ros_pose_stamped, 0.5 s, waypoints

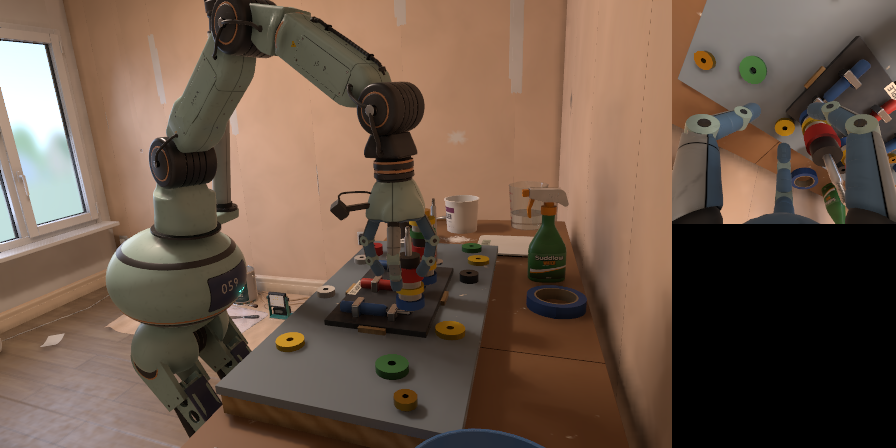R 533 -184 940, 0 1 -100, -17 99 1, 61, tips 0 -38 147, 34 19 147, -33 19 147. Base. Camera 713 -817 1196, -39 88 -25, 92 38 -8
pose: {position: {x: 0.5329, y: -0.1839, z: 0.9402}, orientation: {x: 0.085, y: -0.996, z: -0.004, w: 0.000}}
gripper: {position: 0.0609}
thumb: {thumb_x: 0.0000, thumb_y: -0.0384, thumb_z: 0.1466}
index: {index_x: 0.0335, index_y: 0.0191, index_z: 0.1465}
middle: {middle_x: -0.0332, middle_y: 0.0191, middle_z: 0.1470}
base: {forward: 0.0000, left: 0.0000, turn_left: 0.000}

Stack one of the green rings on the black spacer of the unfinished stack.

pose: {position: {x: 0.5352, y: -0.2568, z: 0.8636}, orientation: {x: 0.085, y: -0.996, z: -0.002, w: -0.001}}
gripper: {position: 0.0611}
thumb: {thumb_x: 0.0000, thumb_y: -0.0390, thumb_z: 0.1466}
index: {index_x: 0.0337, index_y: 0.0191, index_z: 0.1465}
middle: {middle_x: -0.0337, middle_y: 0.0197, middle_z: 0.1469}
base: {forward: -0.0001, left: 0.0001, turn_left: 0.000}
